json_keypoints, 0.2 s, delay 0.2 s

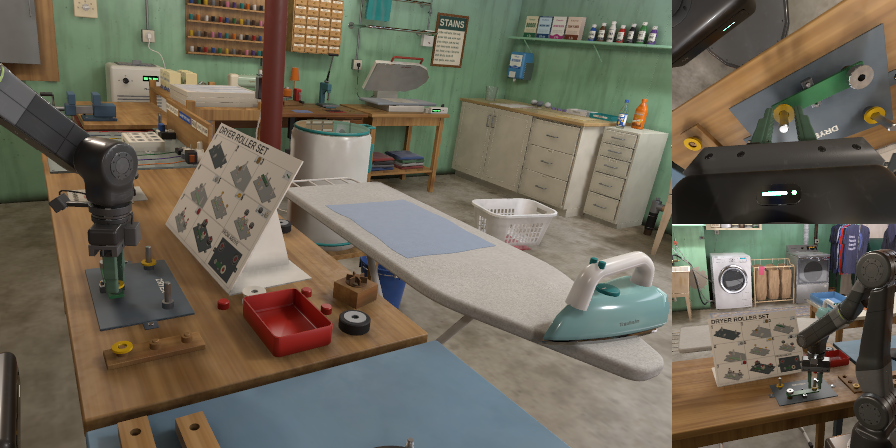R 338 100 46, 0 0 -100, 39 92 0, 29. Base. Camera 236 -830 501, 49 81 -34, 87 -49 9
{"arm": {"points": [338.5, 100.7, 166.0, 328.8, 78.0, 46.0, 348.1, 123.0, 45.9]}, "base": [0.0, 0.0, 0.000]}

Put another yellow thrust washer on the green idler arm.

{"arm": {"points": [337.8, 100.7, 165.8, 325.7, 72.5, 45.8, 349.8, 128.5, 45.7]}, "base": [-0.2, -0.1, 0.000]}
